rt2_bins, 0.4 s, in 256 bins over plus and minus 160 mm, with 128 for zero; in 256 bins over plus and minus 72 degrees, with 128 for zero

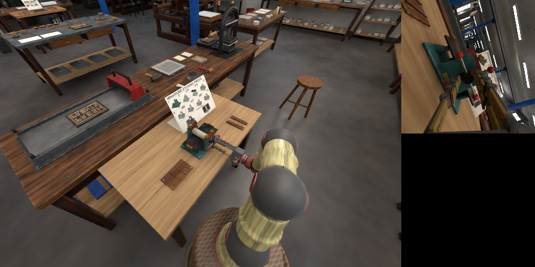R 540 -247 90, 91 41 0, 11 -27 96, 39. Base. Head -29 48. Camera 44 149 899, 58 -32 -75, -48 -88 0

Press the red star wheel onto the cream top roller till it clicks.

0 128 128 128 128 128 128 169 128 128 128 128 128
